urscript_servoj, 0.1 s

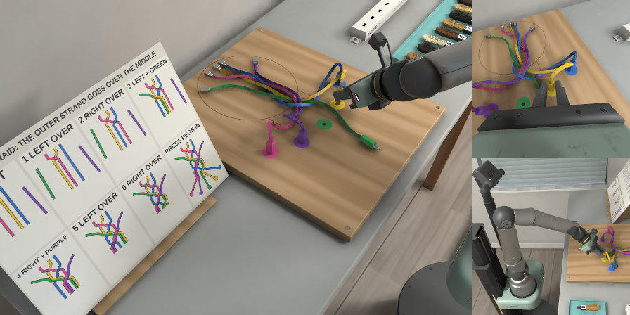R joints -70 -5 -46 130 -71 32 95, 502 79 40, 71 -19 -67, -27 -96 -1, 17. Torso joints 315. Camera 184 870 751, 41 -52 -75, -79 -61 0
servoj([-1.2234, -0.0834, -0.8064, 2.2711, -1.2428, 0.5654, 1.6546])
rq_move(216)
set_torso([0.315])

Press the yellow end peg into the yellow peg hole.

servoj([-1.2194, -0.0712, -0.8055, 2.2794, -1.2588, 0.5522, 1.6787])
rq_move(255)
